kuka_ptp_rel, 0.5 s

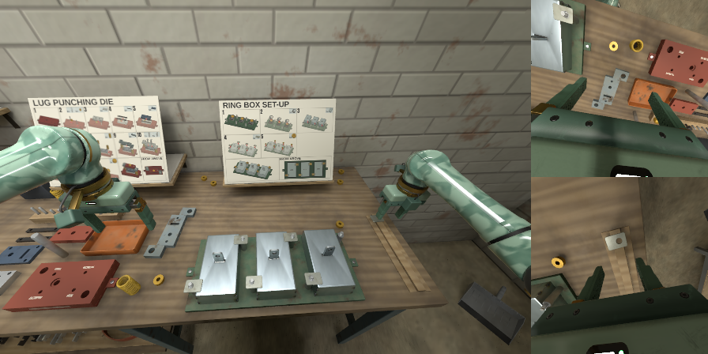R joints 45 51 -33 81 101 -121 -126, 493 -437 78, 0 0 -100, 0 -100 0, 57. L joints 74 65 -64 117 129 -125 94, 407 319 198, -1 1 -100, -1 100 1, 110. Torso joints 375. Base. Camera 138 -4 570, 76 -4 -65, -5 -100 0

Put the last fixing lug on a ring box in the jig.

R: PTP_REL {A1 1.90, A2 -6.01, A3 -0.15, A4 -10.07, A5 -7.62, A6 4.55, A7 -8.73}
L: PTP_REL {A1 0.02, A2 0.05, A3 0.00, A4 0.10, A5 0.02, A6 0.01, A7 0.05}
